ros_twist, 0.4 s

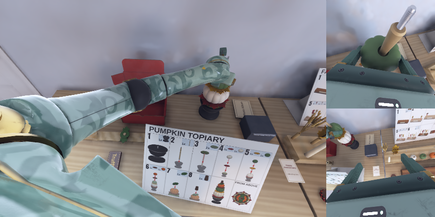R 598 -346 1209, 53 36 -76, 57 -82 0, 110. L 711 125 1024, 73 0 -68, 1 -100 0, 96. Base. Head 33 50. Camera 100 42 1476, 54 35 -77, 54 -84 0

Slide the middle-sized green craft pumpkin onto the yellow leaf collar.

right_twist: {linear: {x: 0.000, y: 0.000, z: 0.000}, angular: {x: 0.00, y: 0.00, z: 0.00}}
right_gripper: {position: 0.110}
left_twist: {linear: {x: -0.001, y: 0.000, z: -0.004}, angular: {x: 0.02, y: 0.02, z: 0.00}}
left_gripper: {position: 0.110}
cmd_vel: {linear: {x: 0.000, y: 0.000}, angular: {z: 0.000}}
head: {pan: 0.00, tilt: 0.00}
